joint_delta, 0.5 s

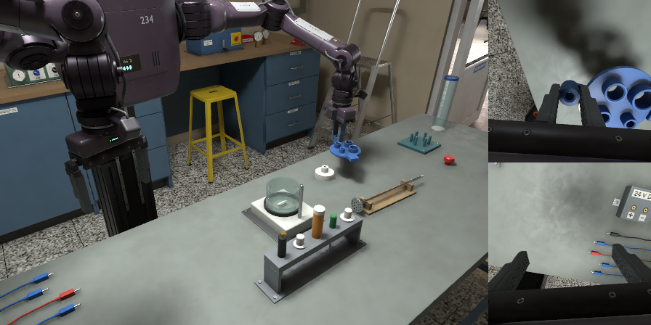R joints 131 53 -126 123 -76 19 147, 405 -232 307, 0 -1 -100, 12 -99 1, 110. L joints 90 84 -116 75 -65 6 -34, 368 602 116, -1 0 -100, 90 -44 -1, 25. Torso joints 828. Base. Camera 943 -443 650, -62 62 -48, 71 70 -2

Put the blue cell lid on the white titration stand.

R502500500501500501501500 L608485458660449447282475 T499 B500500500
